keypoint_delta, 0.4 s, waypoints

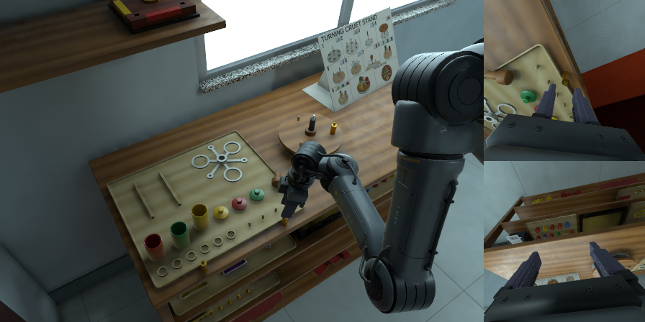R 631 779 767, -23 91 35, -84 0 -54, 94. L 127 839 602, -17 99 1, -8 0 -100, 34. Base. Camera 923, 0 73 68, 100 0 0

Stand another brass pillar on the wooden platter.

L501545498499500500499500500 B500500500
